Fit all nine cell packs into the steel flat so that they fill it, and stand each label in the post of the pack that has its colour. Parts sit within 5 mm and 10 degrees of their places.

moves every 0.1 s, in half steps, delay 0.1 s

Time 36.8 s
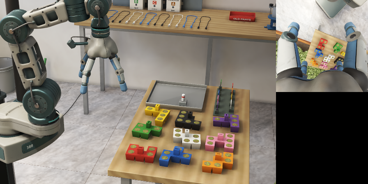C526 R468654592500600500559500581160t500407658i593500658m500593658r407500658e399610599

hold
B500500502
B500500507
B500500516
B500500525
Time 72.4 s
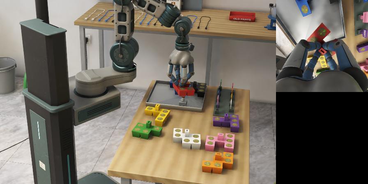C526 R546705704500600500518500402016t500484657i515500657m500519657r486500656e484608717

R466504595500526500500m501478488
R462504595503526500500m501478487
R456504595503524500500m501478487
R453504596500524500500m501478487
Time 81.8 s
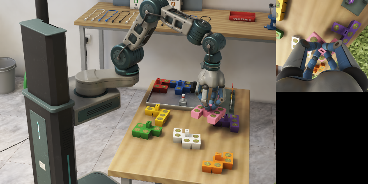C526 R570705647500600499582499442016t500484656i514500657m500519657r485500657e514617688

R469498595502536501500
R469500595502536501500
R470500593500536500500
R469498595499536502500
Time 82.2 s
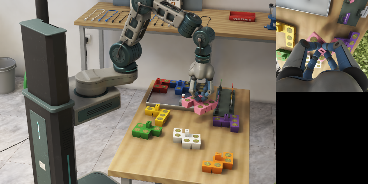C526 R563705667500600500564500423016t500484656i514500657m500519657r485500657e506613702

R469498595500536503500
R469500595502536501500
R469500595502536501500i477500486m499479488r520500488
R469502595500536500500
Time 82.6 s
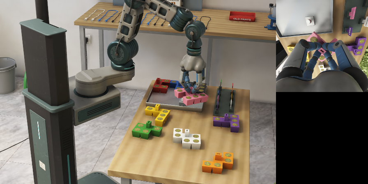C526 R557705687500600500541500409016t500484656i514500657m500519657r485500657e497610715

R469504595500536500500
R469504595500536500500
R469504595502536501500
R469506595502536501500
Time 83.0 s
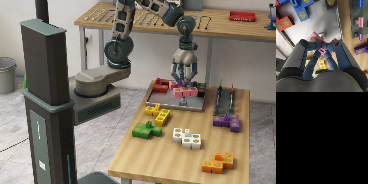C526 R550705707500600499516499401016t500484656i514500657m500519657r485500657e487609725

R469506592501536498500
R470506591500536500500
R474506579502530501500t500512494m499479489r519500489
R480506561502524501500m499479489
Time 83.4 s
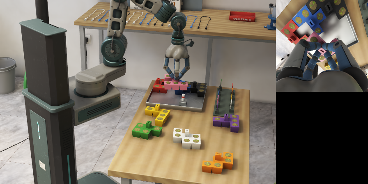C526 R542707729500600499487499401016t500484656i514500657m500519657r485500657e478608733

R487502536500516500500m499479488
R492500519m498479488
R499500507503502500500m498479488
Rm498479488
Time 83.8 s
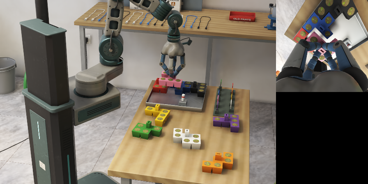C526 R540708736500600499478499403016t500484656i514500657m500519657r485500657e477608735

R501498498m498479488
Rm498479488
Ri476500485m498479488
R500506500496500499500m498479488
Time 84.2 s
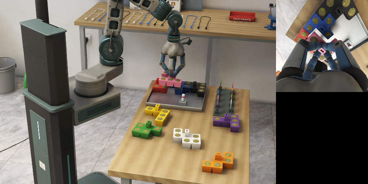C526 R540708736500600501477501403016t500484656i514500657m500519657r485500657e477608735

R500516503491500498500m498479488
R501530506491500498500m498479488
R500542503493500499500m498479488
R500546500m498479488
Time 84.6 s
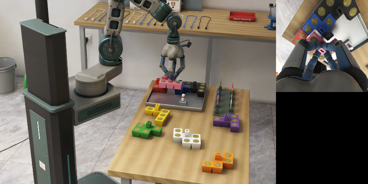C526 R540712736501600496477496403016t500484656i514500657m500519657r485500657e478609736

R500542500m498479488
R500536500m498479488
R500528500m498479488
R500518500m498479488
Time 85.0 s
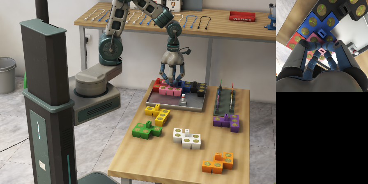C526 R540721736500600495477495403016t500484656i514500657m500519657r485500657e484610737

R500508500m498479488
R500504500m497479488
Rt499512494m497479488
Rt499512494m497479488
Rt499512494m497479488
Rt499512494m497479488
Rt500509495i481500489m498484491r514500492
R500500500t500503499i493500497m499494498r505500498
R500498500t500499500i501500500m500501500r499500500
R500496500t500497500i503500500m500503500r497500500
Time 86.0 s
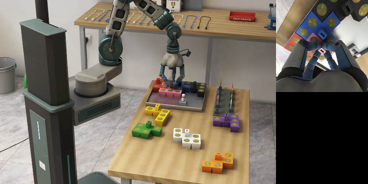C526 R540723736501600495477495403018t500483657i514500657m500520657r484500657e485610737

R500494500t500495500i505500500m500505500r495500500
R501484498t500488500i515500499m500512500r487500500
R499474494t500490500m500508500r489500500
R502462478t500494500i509500500m500504500r493500500
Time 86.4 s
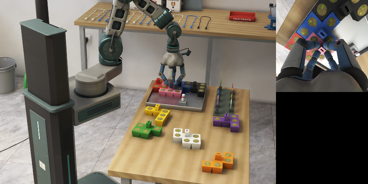C526 R540721736501600495478495403030t500477657i521500657m500525657r478500657e484610737

R505458458500498500500
R507470429
R508488405502498501500
R509500391502496501500
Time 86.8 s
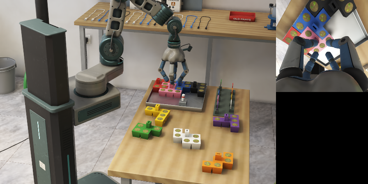C526 R541713725501600495479495402040t500471657i530500657m500529657r471500657e481609732

R510502386502496501500
R509500385
R507500384500498500500
R507500384500496500500
